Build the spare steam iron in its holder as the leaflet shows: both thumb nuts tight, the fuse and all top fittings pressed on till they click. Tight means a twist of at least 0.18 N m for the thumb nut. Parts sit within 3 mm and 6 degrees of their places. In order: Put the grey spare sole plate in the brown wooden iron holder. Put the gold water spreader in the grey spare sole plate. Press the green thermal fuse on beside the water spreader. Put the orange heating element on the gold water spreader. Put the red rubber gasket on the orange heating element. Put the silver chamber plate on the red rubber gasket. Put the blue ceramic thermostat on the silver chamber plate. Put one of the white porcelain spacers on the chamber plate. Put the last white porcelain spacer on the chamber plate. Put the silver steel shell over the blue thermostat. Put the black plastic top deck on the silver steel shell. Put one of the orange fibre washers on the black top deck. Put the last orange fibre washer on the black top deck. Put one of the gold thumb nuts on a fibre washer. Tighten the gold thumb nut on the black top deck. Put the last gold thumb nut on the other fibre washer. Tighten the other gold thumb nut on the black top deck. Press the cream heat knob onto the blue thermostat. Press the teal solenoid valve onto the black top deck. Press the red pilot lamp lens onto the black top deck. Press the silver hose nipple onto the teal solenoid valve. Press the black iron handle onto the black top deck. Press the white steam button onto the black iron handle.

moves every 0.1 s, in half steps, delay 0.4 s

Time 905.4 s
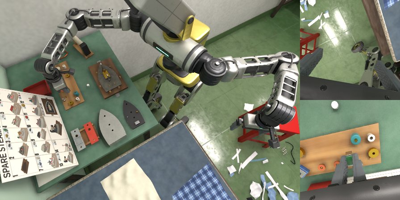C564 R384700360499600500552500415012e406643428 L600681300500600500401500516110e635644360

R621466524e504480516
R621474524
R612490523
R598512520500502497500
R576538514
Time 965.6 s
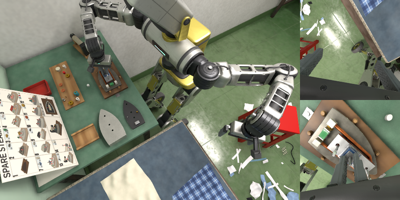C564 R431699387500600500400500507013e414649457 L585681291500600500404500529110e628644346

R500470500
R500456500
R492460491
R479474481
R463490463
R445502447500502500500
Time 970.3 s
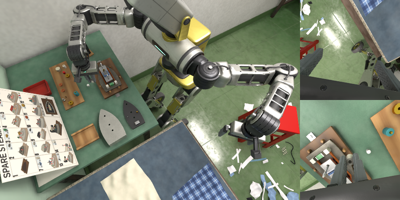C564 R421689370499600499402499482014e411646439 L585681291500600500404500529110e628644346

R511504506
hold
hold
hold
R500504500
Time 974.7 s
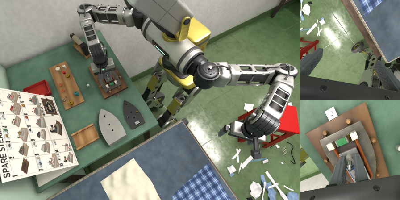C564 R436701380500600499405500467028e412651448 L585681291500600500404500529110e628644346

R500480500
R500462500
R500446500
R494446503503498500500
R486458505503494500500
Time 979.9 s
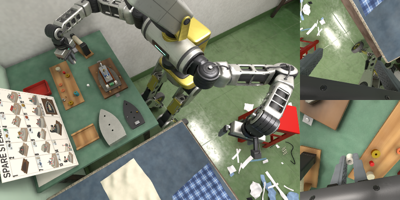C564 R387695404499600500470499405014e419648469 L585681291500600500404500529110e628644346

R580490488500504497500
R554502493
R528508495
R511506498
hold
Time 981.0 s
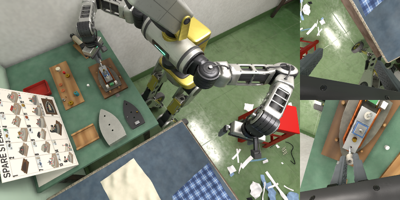C564 R424687400500600500464500407014e420646471 L585681291500600500404500529110e628644346

R499508499
R500506500
R500506500
R500508500
R500510500
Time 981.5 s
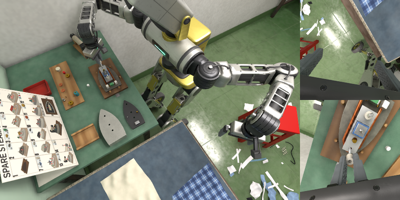C564 R424689400500600500464500407014e420646471 L585681291500600500404500529110e628644346

R500510500
R500510500
R500512500
R500512500
R501512501
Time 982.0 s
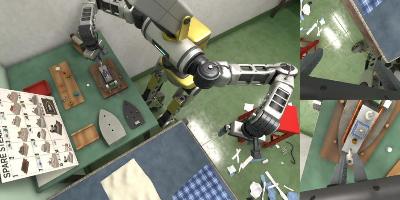C564 R424692400500600500464500407014e420647471 L585681291500600500404500529110e628644346

R500510500
R500510500
R500510500
R500512500
R500512500
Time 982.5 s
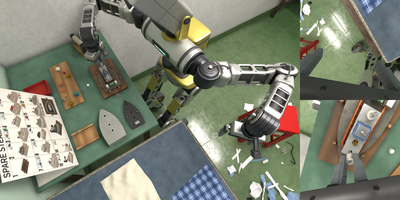C564 R424695400500600500464500407014e420648471 L585681291500600500404500529110e628644346

R500512500
R500510500
R500510500
R500512500
R500512500
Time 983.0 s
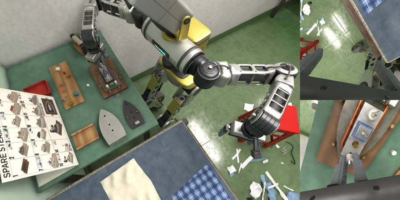C564 R424698400500600500464500407014e420649471 L585681291500600500404500529110e628644346

R500508500
R500506500
R500508500
R500510500
R500500500
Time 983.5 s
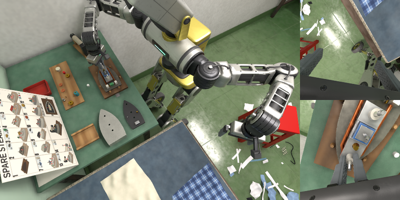C564 R424701400500600500464500407014e420650472 L585681291500600500404500529110e628644346

hold
hold
hold
hold
hold
R500500500500500500514
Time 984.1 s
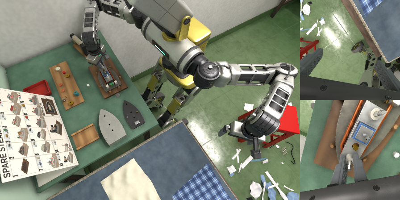C564 R424701399500600500464500407014e420650472 L585681291500600500404500529110e628644346

R500500500500500500511
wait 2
R500498500
R500490500
R500478500
R500462500
R500452500
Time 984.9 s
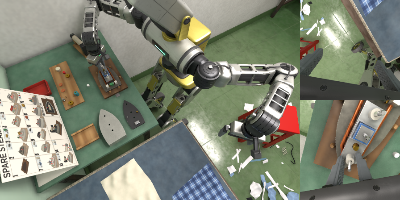C564 R424701399500600500464500407025e420650472 L585681291500600500404500529110e628644346

R500456500
R500468500
R500484500
hold
hold
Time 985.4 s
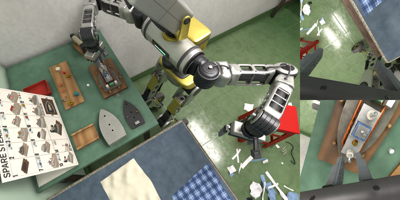C564 R424693400500600500464500407025e420648471 L585681291500600500404500529110e628644346

R503490489500502500540
R506480475500506500540
R512482445500512500540
R518492420500516500540
R523502399500520500537
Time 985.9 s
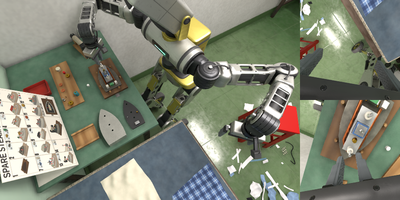C564 R424689400500600500464500407025e420647471 L585681291500600500404500529110e628644346

R528510386500522500500e474498376
R531516384500522500500
R528518383499524501500
R528520383499524501500
R529520382499524501500
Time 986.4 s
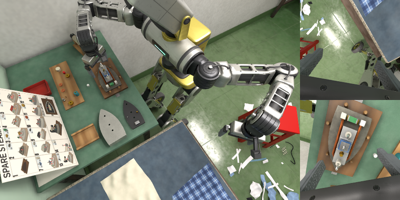C564 R428686382500600500453500412110e412647451 L585681291500600500404500529110e628644346

R529518382497524500500
R528518383499522499500
R528520383500522500500
R528520383499524501500
R523516393497522503500
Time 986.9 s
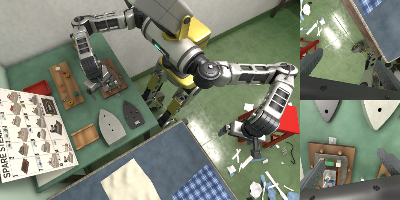C564 R437691350500600501435500424110e413647417 L585681291500600500404500529110e628643346

R520514407497518500500
R515510431497514500500
R509508454499508501500
R502504476499504501500
hold
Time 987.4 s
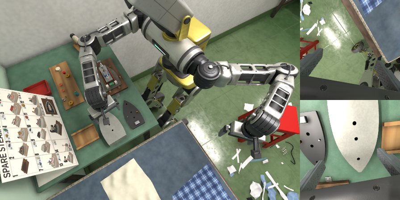C564 R445695319500600501420501440110e427648388 L585681291500600500404500529110e628643346

hold
hold
R499516501
R499532501
R499548501
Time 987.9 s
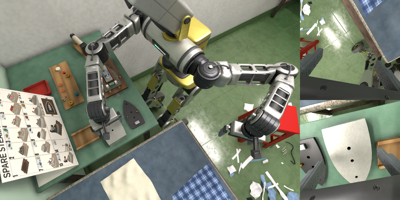C564 R447697308500600501415500447110e436647379 L585681291500600500404500529110e628643346

R500556500
R500548500
R500532500
R500516500
hold
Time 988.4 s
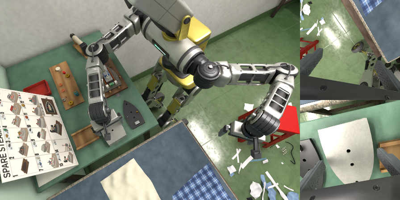C564 R447703308500600500416500446110e436651379 L585681291500600500404500529110e628643346

hold
R500500500500500500460
R500500500500500500460
R500500500500500500460
R500500500500500500490
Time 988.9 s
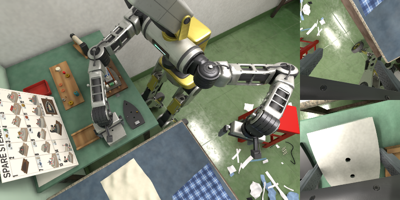C564 R447711308500600500416500446110e436655380 L585681291500600500404500529110e628643346

R500498500500500500490
R500490500500500500490
R500476503
R495460521
R492450544
R488446572
R486446596500502500500
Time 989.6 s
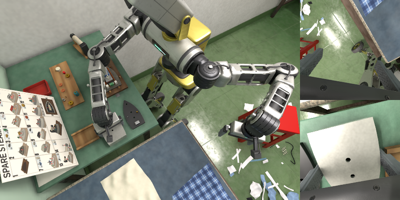C564 R447710308500600500416500446104e436654380 L585681291500600500404500529110e628643346

R482448610
R481452614501502499500
R481456614
R481456614
R482456615501502499500e473468605
